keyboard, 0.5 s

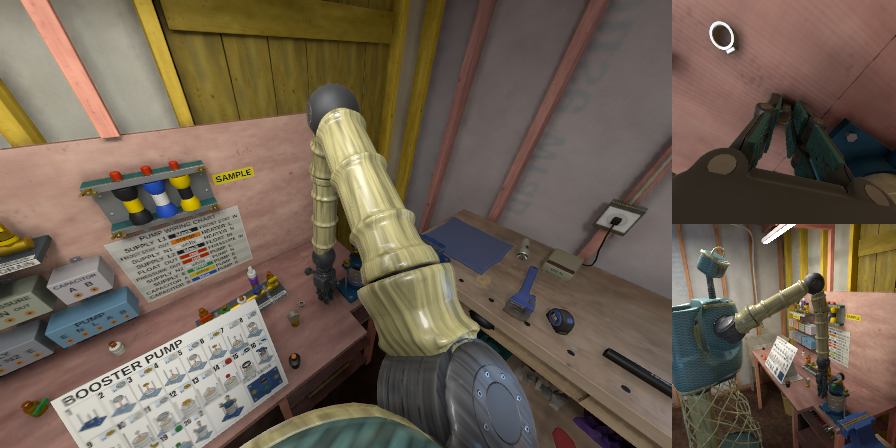R -44 797 593, 0 100 -1, 60 0 80, 18. Base. Head -49 35. Camera 821, 0 58 81, 100 0 0

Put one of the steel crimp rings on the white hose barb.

> a10 r22 x18
